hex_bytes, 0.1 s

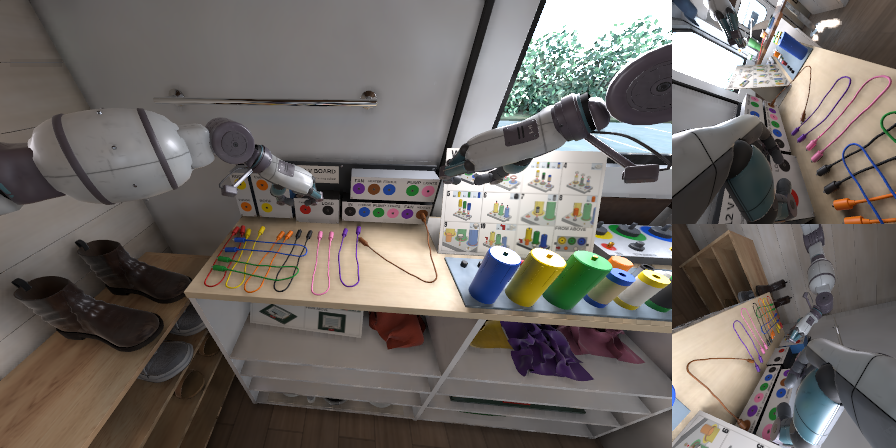R 278 204 446, 6 77 64, -100 1 8, 14, tips 24 34 133, 26 82 135, 9 54 93. L -106 330 566, -2 87 49, -100 0 -3, 13, tips 24 -34 133, 26 -82 135, 9 -54 93. Base. Head 0 35. Camera 457, 0 58 81, 100 0 0

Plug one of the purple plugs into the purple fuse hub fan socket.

800800800800800800E238008008008008008008008008008006FC89781A80183EE33800800800800800800800800800800800800800800
